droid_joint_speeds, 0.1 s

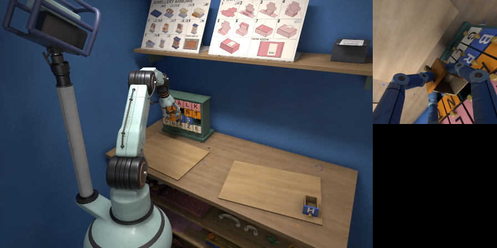R joints -28 40 68 -11 54 31, 604 291 208, 25 1 -97, 97 4 25, 35, tips 0 -10 142, 31 13 146, -31 12 146. Torso joints 307. Base. Camera -457 -600 871, 71 52 -47, 56 -82 -6

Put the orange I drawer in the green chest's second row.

[0.04, 0.13, -0.26, 0.04, 0.12, -0.08, 0.86, 0.000, 0.000, 0.000, 0.000, 0.000, 0.000, 0.000, 0.000, 0.000, 0.000, 0.000, 0.000, 0.00]
